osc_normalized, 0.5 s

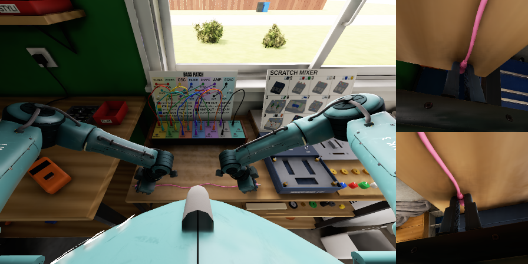R 342 -226 16, 0 -60 -80, 100 0 -1, 9. L 338 236 16, 0 61 -80, -100 0 0, 9. Base. Head 0 46. Camera 110 0 559, 70 0 -72, 0 -100 0

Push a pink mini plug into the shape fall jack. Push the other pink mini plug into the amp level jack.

[0.018, 0.038, 0.363, 0.268, -0.164, -0.164, 0.99, 0.018, -0.044, 0.370, -0.276, -0.164, 0.168, 1.00, 0.000, 0.000, 0.000, 0.000, 0.000]
